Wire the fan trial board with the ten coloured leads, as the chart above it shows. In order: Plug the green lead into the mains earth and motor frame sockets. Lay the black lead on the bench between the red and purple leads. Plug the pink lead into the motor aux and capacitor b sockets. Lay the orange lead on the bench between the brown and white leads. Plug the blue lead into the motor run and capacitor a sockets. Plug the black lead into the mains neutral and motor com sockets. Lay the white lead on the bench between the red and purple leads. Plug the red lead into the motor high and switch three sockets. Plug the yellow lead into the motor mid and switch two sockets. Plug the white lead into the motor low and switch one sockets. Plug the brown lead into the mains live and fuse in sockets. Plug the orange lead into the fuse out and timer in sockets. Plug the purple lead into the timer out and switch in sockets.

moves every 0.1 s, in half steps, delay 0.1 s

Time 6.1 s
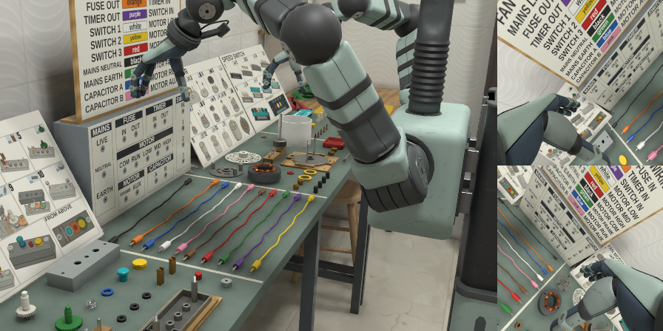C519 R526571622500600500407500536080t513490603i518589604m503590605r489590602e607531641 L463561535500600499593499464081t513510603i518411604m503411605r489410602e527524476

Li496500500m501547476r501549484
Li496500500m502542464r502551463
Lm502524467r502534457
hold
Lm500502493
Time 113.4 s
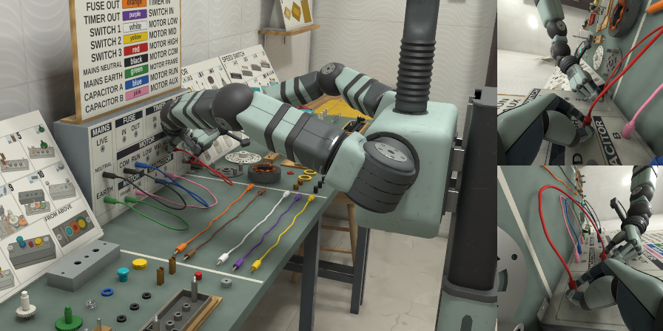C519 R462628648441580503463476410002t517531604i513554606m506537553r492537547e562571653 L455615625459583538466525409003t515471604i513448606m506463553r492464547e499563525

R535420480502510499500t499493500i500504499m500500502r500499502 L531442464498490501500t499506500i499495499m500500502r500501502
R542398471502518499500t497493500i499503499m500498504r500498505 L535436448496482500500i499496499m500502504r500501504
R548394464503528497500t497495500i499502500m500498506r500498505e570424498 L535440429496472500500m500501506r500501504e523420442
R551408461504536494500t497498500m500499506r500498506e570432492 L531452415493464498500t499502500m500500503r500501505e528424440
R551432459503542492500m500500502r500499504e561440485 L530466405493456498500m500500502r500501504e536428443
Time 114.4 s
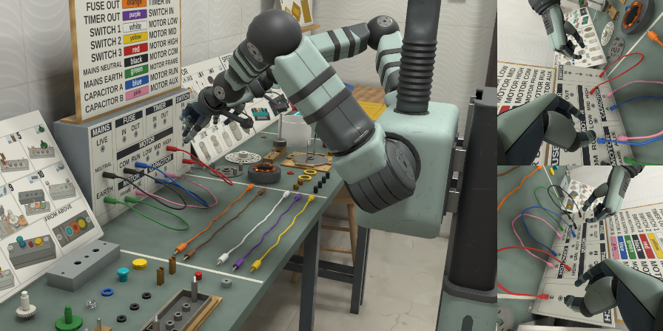C519 R487596633461583539416485447010t513523604i513556605m506536562r492534555e590539648 L469596584448585500525515404011t513477604i513444605m505464560r492466555e514528500

R551498461505550492500 L522500395489450498500m500500502
R551502461505550492500 L523504394490450497500
R552508463505550492500e456446408 L525512392490448497500m500499501
R552516463504550494500e446464416 L525520394489450498500m500499501
R553528465504548494500e440474412 L527532397489452498500
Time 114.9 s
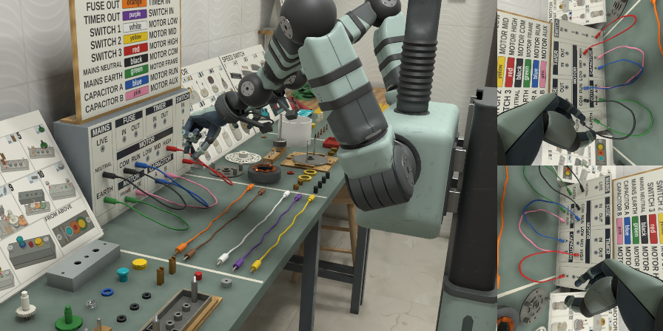C519 R501597623488583555401493489010t512523604i513556605m506536562r492534555e584522627 L475597554456584470565507425011t513477604i513444605m505464562r492466556e527519497

R555540466504546494500e439482404 L530544400490454497500e495504515
R554554468504540494500 L534562412493460498500e478516526
R550570470502532495500 L537578423493466498500e475520546
R547584473500526496500 L536590437493474498500e483524571
R545590478501522497500 L534594448496480500500e484532586
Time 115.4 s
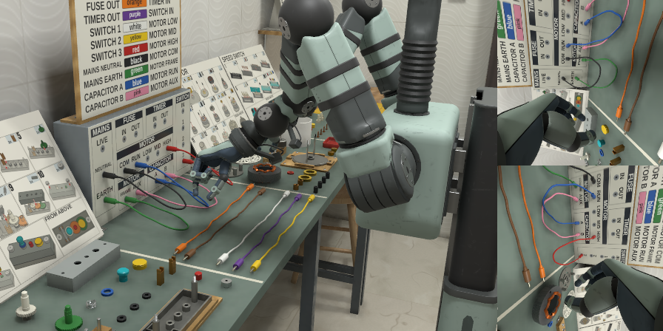C519 R516612615512581558403497525010t512523604i513556605m506536562r492534555e567519604 L483613530471582450588502452011t513477604i513444605m505463562r492466556e527520503

R535580484501516497500 L529584463497484499500e478540581
R524564489499510498500 L522568474497488499500
R514546492500506500500 L513548484
R509530496 L508530493
R506514498 L506514498
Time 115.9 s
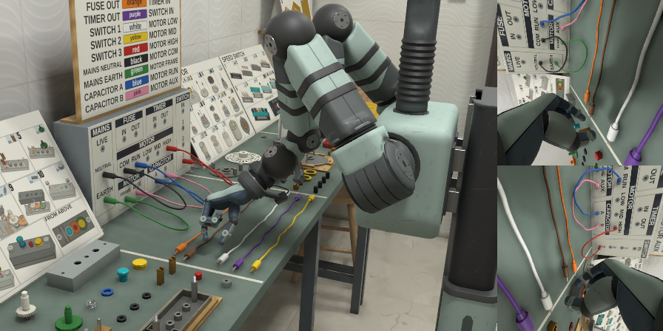C519 R522630612519580557406498535010t512523604i513556605m506536562r492534555e550529590 L489631522477580445592501462011t513477604i513444605m505463562r492466556e523529522

hold
hold
hold
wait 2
R501500502
L501500502
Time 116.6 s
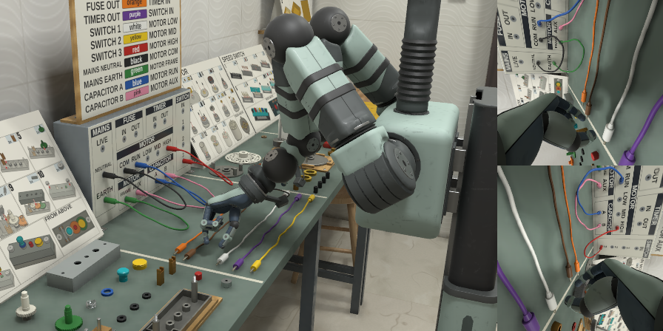C519 R522631612519580557406498535010t512523604i513556605m506536562r492534555e548531588 L489632522477581445592501462011t513477604i513444605m505463562r492466556e522531524

hold
hold
R502498499
B499500500
B490500500
L504498499 B475499500
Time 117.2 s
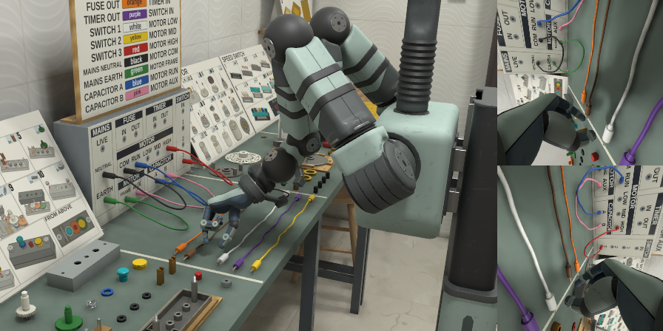C519 R522631612519580557406498535010t512523604i513556605m506536562r492534555e548531589 L489632522477581445592500462011t513477604i513444605m505463562r492466556e522531524

B461498500
L513492495 B454498500
B456498500
B467498500
B485499500
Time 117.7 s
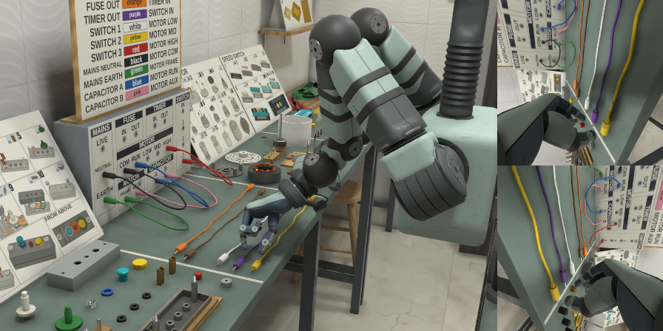C519 R544630605518580557406497535010t512523604i513556605m506536562r492534555e566531582 L511631515476580446592501462011t513477604i513444605m505463562r492466556e540531518

hold
hold
hold
hold
hold
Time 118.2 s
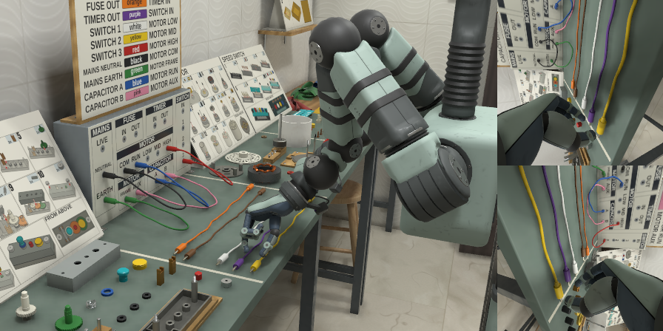C519 R543631605519580556406498535010t512523604i513556605m506536562r492534555e570531582 L510633515477581445592500462011t513477604i513444605m505463562r492466556e543531516

hold
hold
hold
hold
R504514499 L504512499500498500500
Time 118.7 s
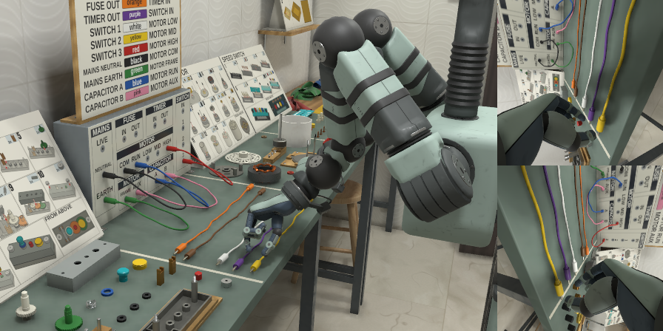C519 R544631605519580557406498535010t512523604i513556605m506536562r492534555e570531582 L510632515477581445592500462011t513477604i513444605m505463562r492466556e544531516

R503528497500502500500 L506526498501496502500
R501530497 L502530499
R500524500 L500526500
R502518499 L502518499
R502512499 L504510500500500500500
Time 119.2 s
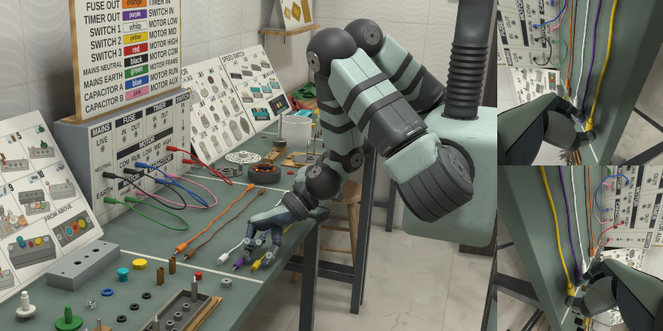C519 R544637604520580556407498536010t512523604i513556605m506536562r492534555e565536579 L511639515478581445593501463011t513477604i513444605m505463562r492466556e542536522

L502504499
hold
R502502499t501505499i501495499m500500499r500500499
Rt502510498i502490498m500500497r500500497 Lt501500501
Rt502511497i502488497 Lt502496499i501504499
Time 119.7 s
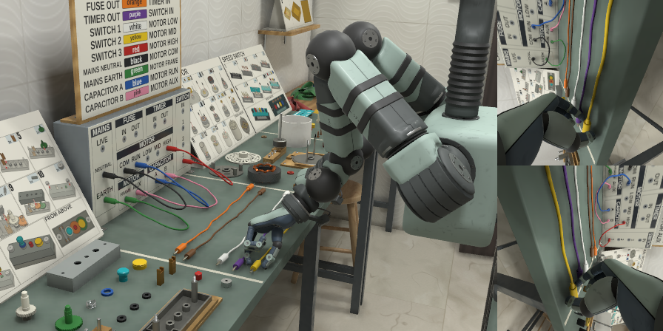C519 R544638604520580557407498536008t512525604i513555605m506536562r492534555e564538579 L511639515478581445593501463011t512477604i513444605m505463562r492466556e541538523

Rt501509498m500500497 Lt502490498i502510498m500500498r500500498
Rm500500497r500500498 Lt502486496i502513496m500500497
Rr500500498 Lt502489497i501510497r500500497
Ri501492498m500500497r500500498 L504500499t501494498i501506498m500500497
Rt501506498r500500498 L504500499r500500498
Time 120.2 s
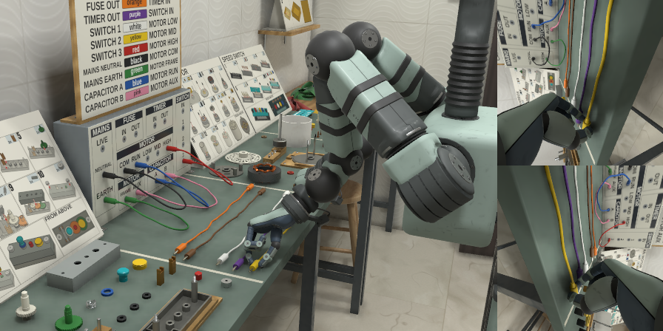C519 R544638604519580557407497536001t513530603i513551604m506537557r492534551e564538578 L511639515477581445593501463001t512470603i513450604m505463559r492466553e541538523

Rm500500497r500500498 Lt501496499i501505499m500500497r500500498
Lt500497500i500504500r500500498
Rt501507498i502491497r500501498 Lt500496499i500505499m500500497r500500498
Rm500501499 Lt501494498i501506498r500500498
Lt501493498m500500498r500500498
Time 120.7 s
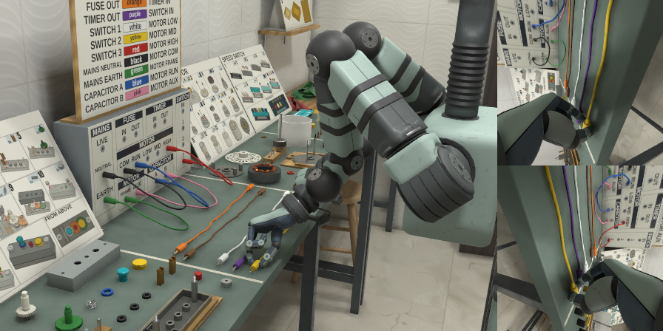C519 R544638604519580557407497536001t513531603i513551605m506537554r492534548e564538578 L511639515477581445593501463002t512471603i513450604m505463556r492466550e541538523

Lt501492498i501508498m500500498r500499498
Rr500501499 Lm500499498
R504498499 L502496499
R498478501500498500500 L496476501t501491497i501509497r500499499
R489452504500494500500 L490450506500504500500t501493498i501507498
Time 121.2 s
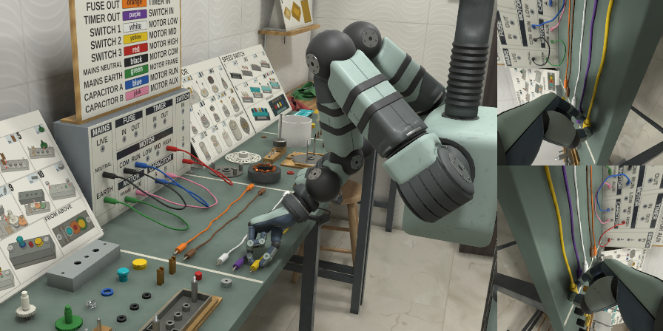C519 R544638604520580557407498536001t513530603i514551604m506538553r492536547e564538578 L511639515478581445593501463002t512471603i513450605m505462553r492465548e541537523

R474424510499486503500t500504499i500495499r500501500 L476422522503516501500t501496499i501504499
R459408520497474503500t500501500i499498500r500500501 L463406538504528500500t501497500i501503499m500500501r500500501
R444414528496462506500m500500502r500500502 L450410554507538502500m500501502e499454382
R435430532494454507500i500497499 L444424565510546503500i500503499m500501503r500500502
R438448535494450507500t501504499i501495498 L450442575509550501500t500495499i500504499
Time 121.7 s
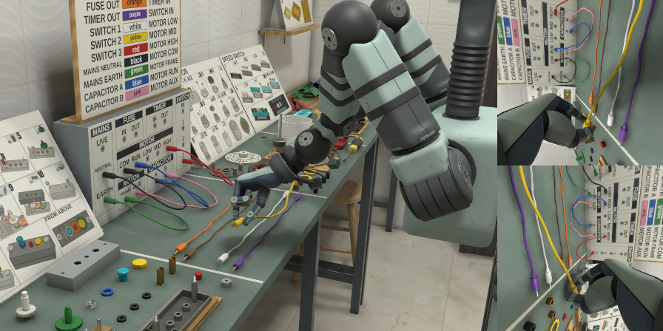C519 R533617609504582558401495514002t512529604i513551605m506537554r492536548e581523595 L501618525466583455582503443002t512471604i514450605m505463554r492465548e545523501

R447458534495448508500t501505498i501494498 L463454583508552503500t500494498i500505498m500500501
R459466533495446508500t501507498i501494498m500500499r500500499 L482462593508554503500t501493498i501507498m500499499r500500499
R467472532495446508500t501508498i501493498e588570638 L496470600510554503500t501492497i501508497m500499498
R474480532497448508500t501509497i501492497m500500498e580584619 L507480607510552503500t501492497i501509497r500499498
R476488531497448508500r500500499e568586592 L510488610510552503500t501491497
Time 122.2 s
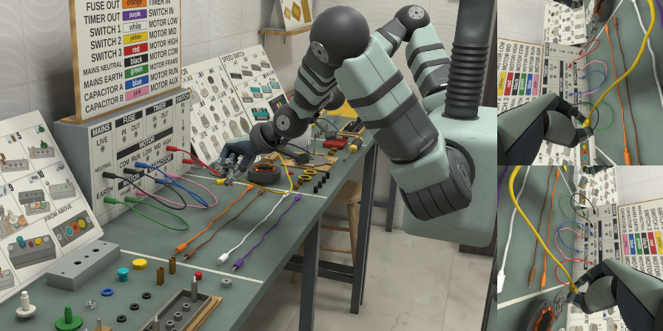C519 R519608618473584547406489467001t513530604i513550605m506537554r492536548e604531631 L493608551449584483546510412002t512470604i513450605m505462554r492465548e539525484

R470492533495446508500i502491497 L505494612510552503500m500500499
R462496534495448508500 L495496609509552501500
R451504538497448508500 L482504608509552501500
R438510544497450508500 L464510606509552501500
R424520549497452508500 L447518602509550501500
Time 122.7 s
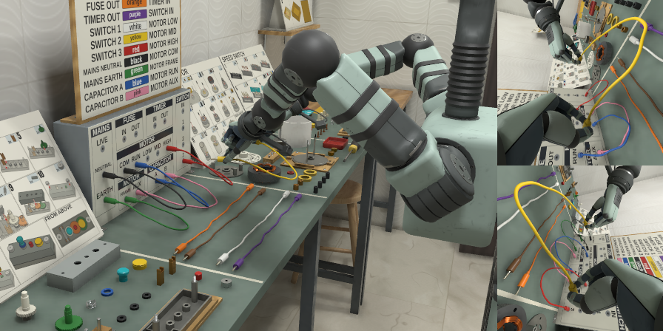C519 R508607628450583525433482428001t513530603i514550604m506537553r492536547e614550648 L492607582448584515501518402002t512470604i513450604m506462553r492464547e528534488

R417528547497456508500 L437524593509546501500
R429530538496464506500 L442530572507536502500
R446530527498472505500 L455532550507528502500
R467522515500482504500 L474526527504520500500
R481516507499490503500 L487520511503512501500
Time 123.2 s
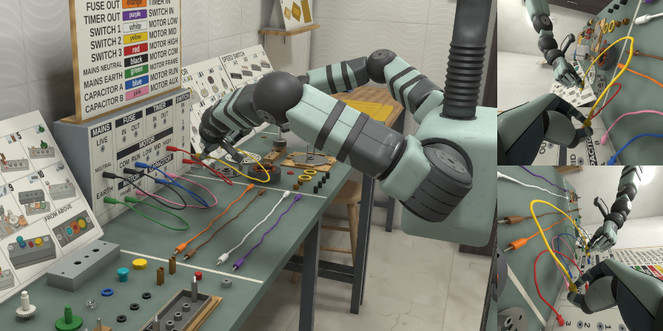C519 R489615638441581504462477410001t513530603i514550604m506537553r492536547e594560647 L477613603456582537468524409002t512470604i513450604m506462553r492464547e518553502

R494508502t501507498i500493498 L496510501t501492498i501508498
R500502500501500502500t501503499i500497499 L499504498t501496499i501504499
R501498497t501502500i500498500m499500501r500500501 Lt501497499i501503499m500500501r500501501
Rm499500502r500500502 Lm500500502r500501502
hold
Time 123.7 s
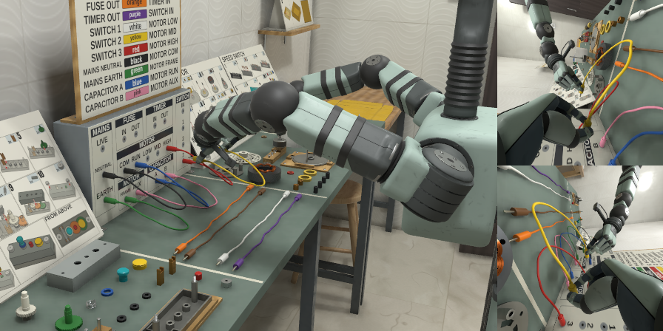C519 R487617639440580502465476409002t513529604i514551605m505537553r492536548e589564646 L476615605457581539465525410002t512471604i514450605m506462553r492464548e517558504

Rt500504499i500496499m500500502 Lt500496499m500501502
R502498495r500499501
Ri500495499
Rm500500501
R503498497
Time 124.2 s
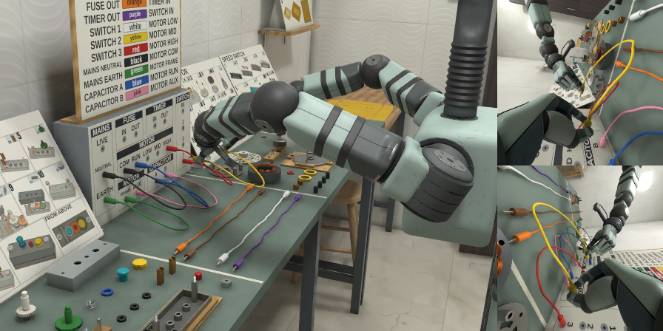C519 R487617638440580502465476409002t513529604i513551605m505537555r492535550e589564646 L476615605457581539465525410002t512471604i514450605m506463555r492465549e517558504

hold
hold
hold
B506500500
B518501500
B529501500
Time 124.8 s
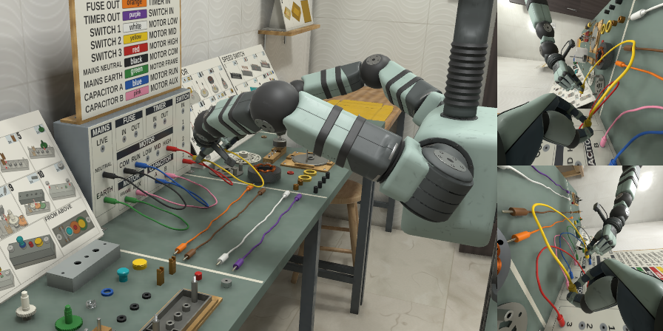C519 R486616638440580502465476409002t513529604i513551605m505537556r492535550e589564647 L475615605457581539465525410002t512471604i514450605m506463555r492465549e516558504

L491506499 B535501500
B534501500
B526502500
B514501500
hold
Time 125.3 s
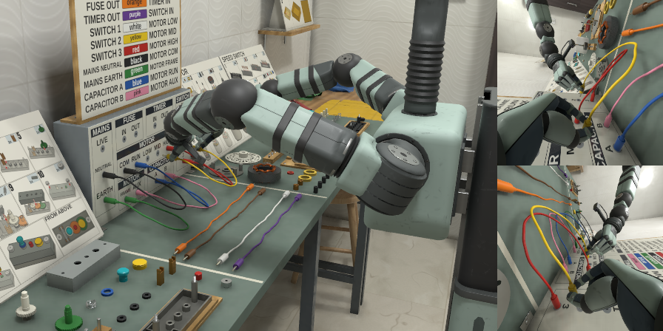C519 R469618644441581502465476409002t513529604i513551605m505537556r492535550e573564652 L458616611457582539465525410002t512471604i514450605m506463556r492465549e501558509

hold
hold
hold
hold
hold
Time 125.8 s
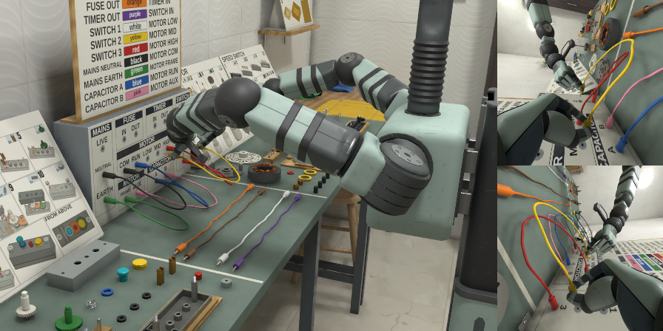C519 R470617644440580502465476409002t513529604i513551605m505537556r492535550e573564652 L459615610457581539465525410002t512471604i514450605m506463556r492465549e500558510

hold
R505494496500500500500
Lt502496499r500500501
hold
hold
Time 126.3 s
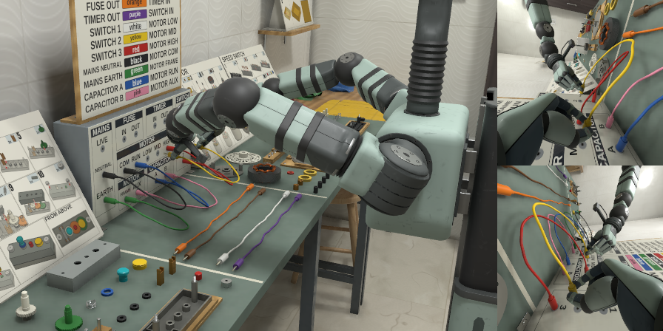C519 R470617644440580502465476409002t513529604i513551605m505537556r492535550e573564652 L459615610457581539465525410002t512471604i514450605m506463556r492465549e500558510

R497498499499500498500 L497498499
R494498500498498494500 L494498500499498498500
R490498502497496493500t499504499 L492498501499496496500
R488498502497498493500 L490498502
R490498502 L490498502499498498500
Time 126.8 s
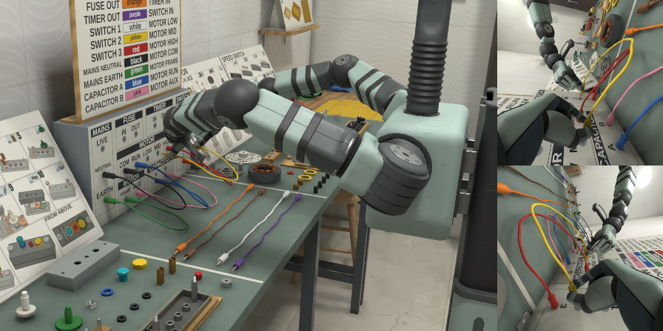C519 R468617645444583499465476409002t512529604i513551605m505537556r492535550e570565651 L457615611458582538467525409002t513471604i514450605m506463556r492465550e500559511

R491496499 L491498499
R494498500 L493498498
R496498500 L496498500
R497498499 L497498499
R499498498 L499498498
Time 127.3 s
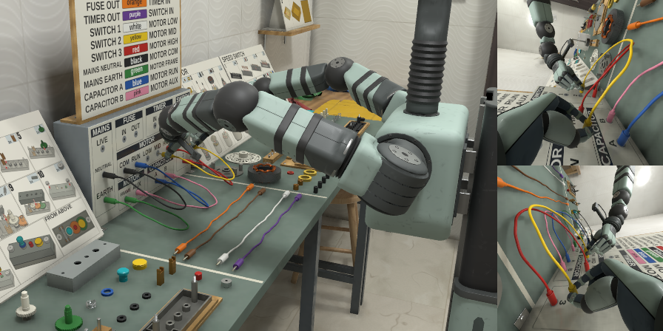C519 R466617645445583499465476410002t512529604i513551605m505537556r492535550e566567649 L455615612458583537467525409002t513471604i514450605m506463556r492465550e500560513

hold
hold
hold
hold
hold
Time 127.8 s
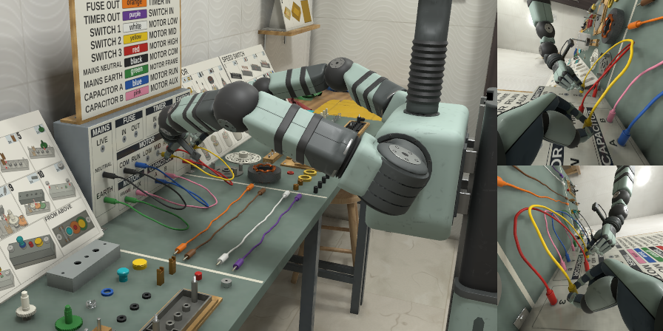C519 R466617645445583499465476410002t512529604i513551605m505537556r492535550e566567649 L455615612458583537467525409002t513471604i514450605m506463556r492465550e500560513

R501498497501500497500 L501498497
R499496498500502494500t501508498i501492498 L499496496501500497500t500493498i500507498r500500499
R497494497496504491500t501509497i501491497m500500498r500501499 L497496497500500494500t500492498m500499499r500500498
R495494498t501509497r500501498 L495496498m500499498
R496498500t501511496i502489496m500500498 L493498498499500498500i501507498r500499498
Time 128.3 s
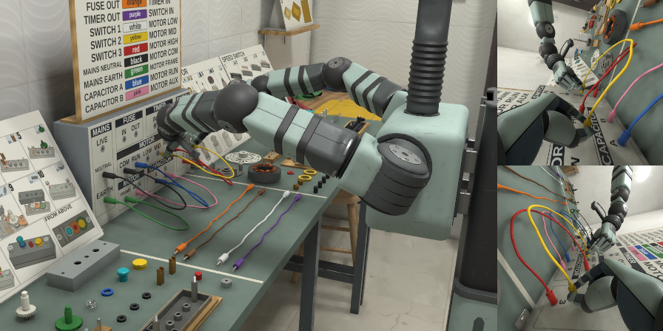C519 R465617645449586499462476411001t512530604i513550605m505537555r492535549e565567648 L454615612460584537468525409002t513471604i513450605m506463555r492465549e500561513

R494500502t501514495i502487495 L493500498t500490497i501510497
R494500500t502516494i503485494m500501499r500500499 L491500499t500488496i502512496m500500499
R492498501t502517493i503483493 L491500499t500486495i502514495
R492498501t502519492i503482492 L491500499t501484494i503515494
R492500501t501520492i503481492m500500499 L489500500t501482493i503517493
